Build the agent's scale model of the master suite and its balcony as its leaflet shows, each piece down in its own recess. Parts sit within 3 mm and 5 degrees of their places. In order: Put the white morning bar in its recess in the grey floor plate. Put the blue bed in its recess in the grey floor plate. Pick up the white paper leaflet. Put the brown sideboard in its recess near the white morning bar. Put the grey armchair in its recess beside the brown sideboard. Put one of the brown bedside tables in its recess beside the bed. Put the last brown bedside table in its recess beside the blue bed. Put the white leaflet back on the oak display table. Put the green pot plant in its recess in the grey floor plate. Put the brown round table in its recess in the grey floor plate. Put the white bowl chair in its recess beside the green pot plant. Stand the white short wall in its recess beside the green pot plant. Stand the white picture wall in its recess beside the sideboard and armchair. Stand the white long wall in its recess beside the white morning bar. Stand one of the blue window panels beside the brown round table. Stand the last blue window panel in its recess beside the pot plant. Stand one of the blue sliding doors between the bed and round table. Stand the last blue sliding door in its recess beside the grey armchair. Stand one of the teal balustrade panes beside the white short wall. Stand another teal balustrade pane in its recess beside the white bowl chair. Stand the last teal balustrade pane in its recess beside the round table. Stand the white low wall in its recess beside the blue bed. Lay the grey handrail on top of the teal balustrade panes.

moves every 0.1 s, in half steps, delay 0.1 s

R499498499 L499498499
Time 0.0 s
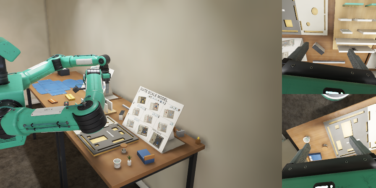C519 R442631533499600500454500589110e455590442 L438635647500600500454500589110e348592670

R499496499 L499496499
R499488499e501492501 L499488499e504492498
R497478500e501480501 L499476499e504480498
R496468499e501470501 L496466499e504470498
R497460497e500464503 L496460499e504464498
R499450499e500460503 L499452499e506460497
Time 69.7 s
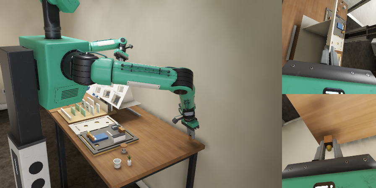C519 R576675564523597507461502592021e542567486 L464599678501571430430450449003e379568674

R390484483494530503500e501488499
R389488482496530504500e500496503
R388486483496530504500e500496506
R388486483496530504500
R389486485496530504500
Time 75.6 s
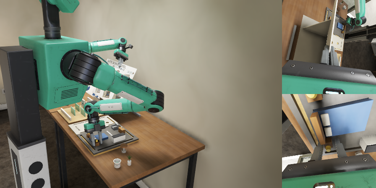C519 R442682545516596477582500558034e518607529 L464598678501571430430450449003e380568674

R503426497501502501500 L516454474
R519428482503514503500 L538456448
R537448466504528504517 L556474424
R552468456507534504500 L567494412499500501500e550504484
R559482451510534504500 L566508411e552506482
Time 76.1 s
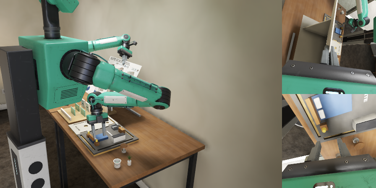C519 R449666540510597479590500543051e528598516 L476591663501571429430450449003e387566672

R557492450509532502500 L563514414e552508480
R557496450509532502500 L562516415
R559498451509534502500 L562518415
R560498452507534501500e518454369 L563518414
R560498452508534500500e506450372 L563516414
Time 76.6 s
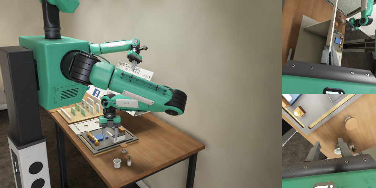C519 R466666526502599486599500512051e537589480 L494597640501571430430450449003e401569666

R559498454508534500500 L563516417
R559500454508534500500 L563518417
R560502452510532498500 L562518415e569506452
R559508454508532497500 L560518417e566500449
R554514460508534497500 L562518418
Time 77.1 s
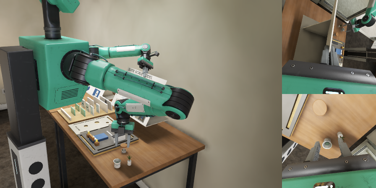C519 R484667513499600494598500480051e532576445 L513602616501571429430450449003e419571655

R538522470508534497500 L561524420
R525526482508530497500 L558532423
R511518491504518498500 L553548431
L543564442
L527576462
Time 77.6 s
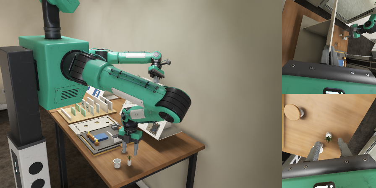C519 R491672509500600500591500459051e527573435 L529615596500571429430450449003e435576637

L512576481
L501554496e513518471
L499528501e509502481
L497512503e509500484
L496508499500500500540
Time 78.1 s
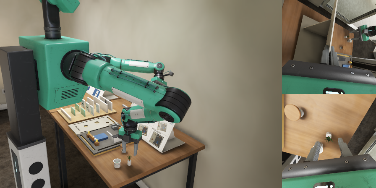C519 R490672509500600500591500459051e527573435 L532628594501571429430450449003e437581632

L496502499500500500540
L496498502500500500540
L496496502500500500537
hold
hold
